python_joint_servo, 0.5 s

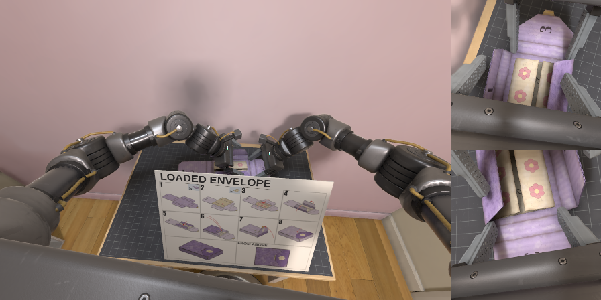R joints 62 18 -81 66 -58 10 -150, 543 -33 17, -12 62 -78, 98 19 0, 86. L joints 51 24 -66 92 -54 -25 -132, 549 23 56, 27 -57 -78, -96 -19 -19, 107. Torso joints 784. Base. Camera 122 11 672, 60 9 -80, 15 -99 0
right.servo_j([1.083, 0.321, -1.417, 1.157, -1.014, 0.172, -2.621])
right.gripper.move(0.086)
left.servo_j([0.897, 0.419, -1.153, 1.612, -0.942, -0.441, -2.306])
left.gripper.move(0.107)
torso.move(0.784)
base.move(0.000, 0.000, 0.000)

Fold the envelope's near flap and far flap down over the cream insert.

right.servo_j([1.073, 0.318, -1.426, 1.152, -1.007, 0.160, -2.627])
left.servo_j([0.903, 0.428, -1.141, 1.570, -0.995, -0.357, -2.269])
left.gripper.move(0.088)
